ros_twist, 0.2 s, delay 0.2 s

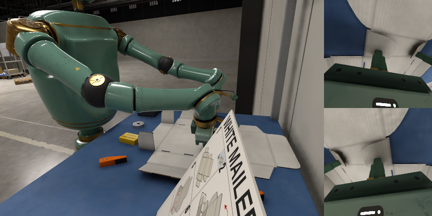R 605 -94 25, 0 34 -94, -1 -94 -34, 0. L 605 88 25, -1 -34 -94, 0 -94 34, 0. Base. Camera 677 -672 377, -35 88 -33, 93 35 -6

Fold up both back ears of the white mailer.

right_twist: {linear: {x: 0.001, y: -0.014, z: 0.041}, angular: {x: 0.00, y: 0.00, z: 0.00}}
right_gripper: {position: 0.000}
left_twist: {linear: {x: 0.006, y: 0.015, z: 0.045}, angular: {x: 0.00, y: 0.00, z: 0.00}}
left_gripper: {position: 0.000}
cmd_vel: {linear: {x: 0.000, y: 0.000}, angular: {z: 0.00}}
